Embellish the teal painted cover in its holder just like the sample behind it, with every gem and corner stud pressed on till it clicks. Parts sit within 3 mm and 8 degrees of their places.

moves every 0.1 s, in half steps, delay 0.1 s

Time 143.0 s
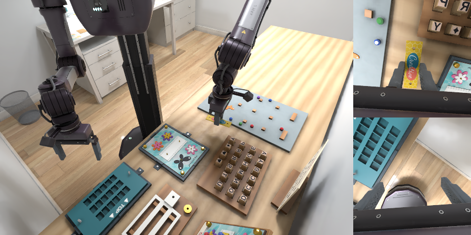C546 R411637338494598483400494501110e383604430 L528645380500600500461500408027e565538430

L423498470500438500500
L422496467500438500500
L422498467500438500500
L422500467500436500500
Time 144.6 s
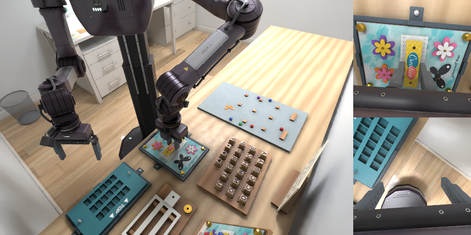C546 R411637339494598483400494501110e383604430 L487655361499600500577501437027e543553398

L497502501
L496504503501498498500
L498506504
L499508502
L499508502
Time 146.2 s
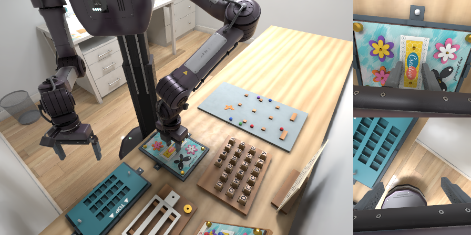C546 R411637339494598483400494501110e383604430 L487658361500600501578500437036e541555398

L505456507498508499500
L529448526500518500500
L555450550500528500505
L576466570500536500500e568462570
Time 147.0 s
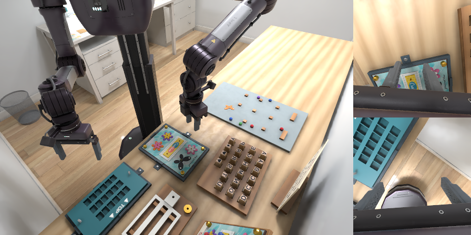C546 R411637339494598483400494501110e383604430 L512645382500600500547500412041e564541427

L595498586501540498500
L596498585498542499500
L592500583500540500500
L584502577500536500500
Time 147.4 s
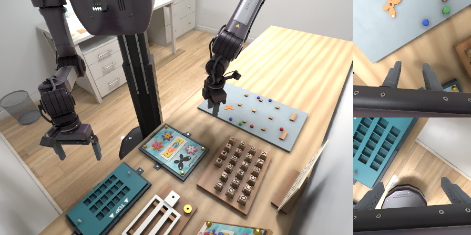C546 R411637339494598483400494501110e383604430 L534645401500600500517500402041e569532454

L576506568500532500500e491472579
L560512553500528500500
L544518538500522500500
L522524523501514498500
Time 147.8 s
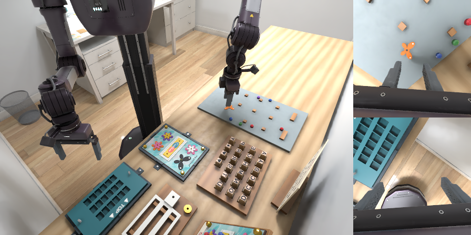C546 R411637339494598483400494501110e383604430 L549648414499600500494500400041e567527467

L505526507499508497500
L499516502
hold
hold
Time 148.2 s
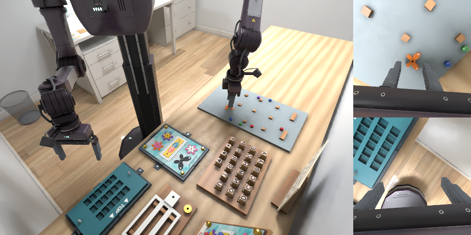C546 R411637338494598483400494501110e383604430 L551652416500600500489500401041e567528465

hold
L497506501
L498514499
L500520500
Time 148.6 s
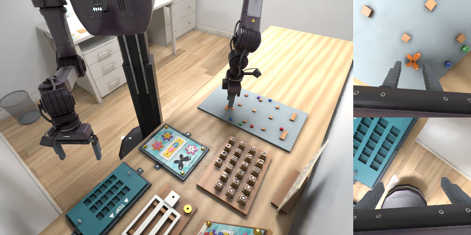C546 R411637339494598483400494501110e383604430 L551653416500600500489500401041e568528463

L500522500
L496518503
L498512504
L497506501
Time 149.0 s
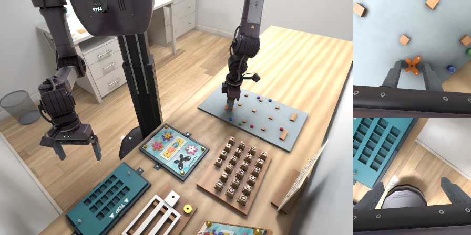C546 R411637338494598483400494501110e383604430 L551658416500600500489500401041e568530460

L497504501
hold
hold
hold
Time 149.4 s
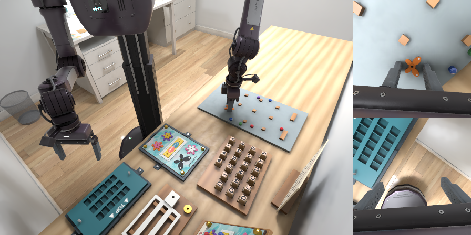C546 R411637339494598483400494501110e383604430 L551659416500600500489500401041e568530459

L499498502500500500481
hold
L499498502
hold
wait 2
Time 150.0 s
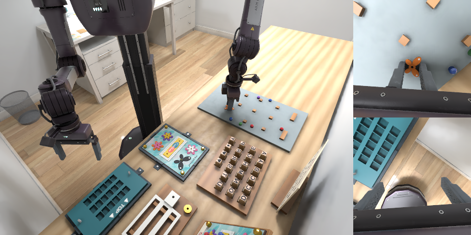C546 R411637339494598483400494501110e383604430 L551659416500600500489500401026e568530459

hold
L499498502500500500495
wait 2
L497478501500498500500
L493456496500494500500
L478446477500484500500
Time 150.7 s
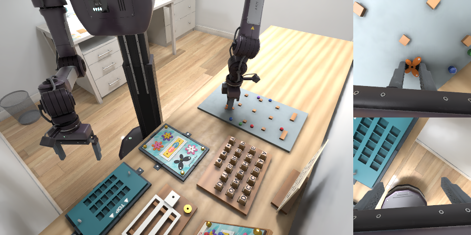C546 R411637338494598483400494501110e383604430 L551655415500600500490500400026e568528463

L460446455500476500500
L441460432500470500500
L427478414500466500500
L422492406500464500500
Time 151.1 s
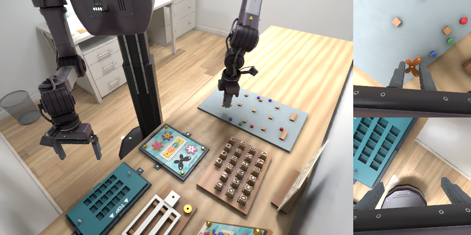C546 R411637339494598483400494501110e383604430 L541646404500600500510500401026e569533454

L422498406500464500500
L419498407500464500500e479530377
L420496410500464500500
L421496408500464500500
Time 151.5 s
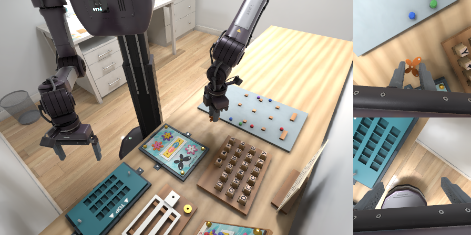C546 R411637338494598483400494501110e383604430 L524645382500600500537500407026e565540428

L420500410500464500500
L421500408498464499500
L425500413498466499500
L433504424500470500500
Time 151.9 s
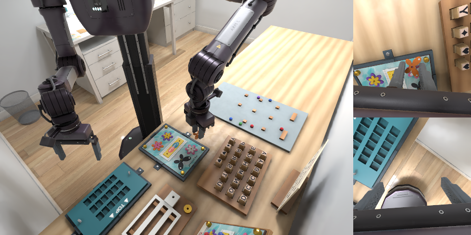C546 R411637338494598483400494501110e383604430 L507646361500600500561500421026e552546406

L441512434499472502500
L456524451497478501500
L472530468498484499500
L487530486500488500500e471512478
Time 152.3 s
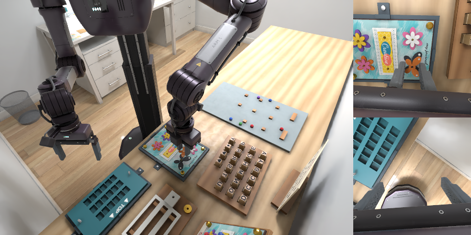C546 R411637338494598483400494501110e383604430 L495650347500600500575500434026e541551396

L496526498
L499514502
L498504504498500499500
hold
